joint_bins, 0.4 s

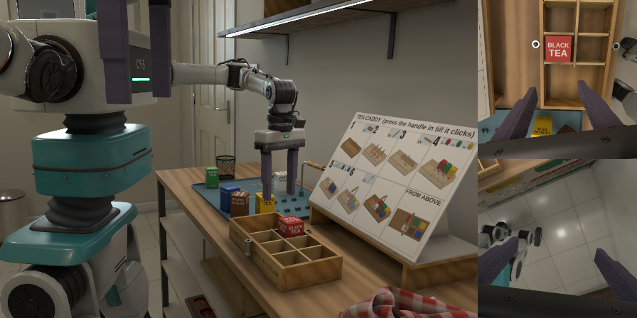R joints 165 74 -125 117 124 -115 45, 288 -359 417, 0 0 -100, 0 -100 0, 128. L joints 90 36 -98 102 88 -82 15, 454 143 140, 1 0 -100, -78 -63 -1, 68. Torso joints 400. Base. Camera 454 -798 432, -11 97 -21, 99 11 1

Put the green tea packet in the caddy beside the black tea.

128 128 128 128 128 128 128 255 132 189 127 176 125 124 156 135 128 128 128 128
